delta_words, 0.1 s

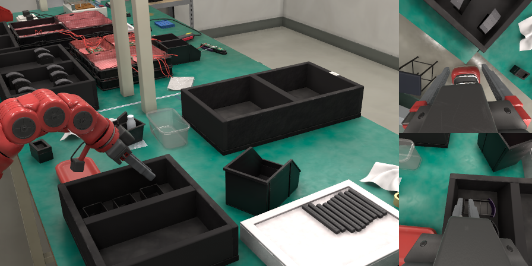R -140 597 972, 52 80 31, 46 5 -89, 13. L -662 513 1378, 0 100 0, 95 0 -32, 80. Camera 675, -2 46 89, 100 3 0

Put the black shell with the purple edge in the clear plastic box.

R left 1 down 24 away 1 L right 0 tipaway 0
